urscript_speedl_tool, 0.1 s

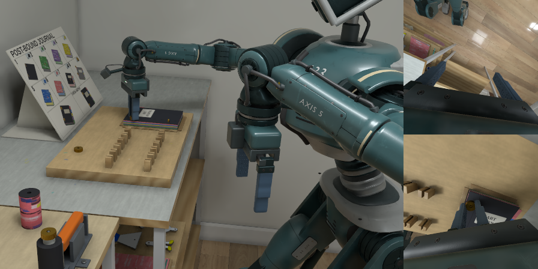R -184 520 1442, 0 100 0, -44 0 90, 20. L 104 385 739, 0 100 2, 17 2 -98, 110. Base. Camera 586, 2 37 93, 100 -5 0

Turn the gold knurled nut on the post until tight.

speedl(in_tool([-0.001, -0.001, 0.000, -0.04, 0.07, 2.14]), a=5) # right
rq_move(254) # right
speedl(in_tool([0.000, 0.000, 0.000, 0.00, 0.00, 0.00]), a=5) # left
rq_move(0) # left
set_base([0.000, 0.000, 0.00])
